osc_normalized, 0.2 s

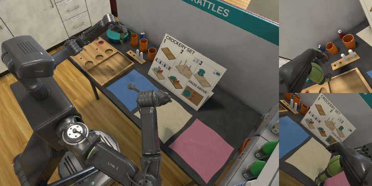R 420 -285 1001, -1 0 -100, 99 16 -1, 96, tips 15 -12 123, 21 106 124, 4 106 125, -13 107 122, -28 104 102. L 630 238 963, -1 0 -100, -99 -17 1, 42, tips 15 -18 124, 24 -75 125, 6 -76 126, -10 -40 66, -22 -39 59. Base. Camera 68 -571 1753, 37 44 -82, 76 -65 0

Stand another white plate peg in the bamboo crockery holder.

[0.000, -0.002, 0.000, 0.000, 0.000, 0.000, -1.00, 0.000, 0.000, 0.000, 0.000, 0.000, 0.000, 0.000, 0.000, 0.000, 0.000, 0.000, 0.000, 0.000, 0.000, 0.000, 0.151, -0.185, -0.046, 0.001, 0.011, 0.008, 0.13, 0.000, 0.000, 0.000, 0.000, 0.000, 0.000, 0.000, 0.000, 0.000, 0.000, 0.000, 0.000, 0.000, 0.000, 0.000, 0.000, 0.000, 0.000]
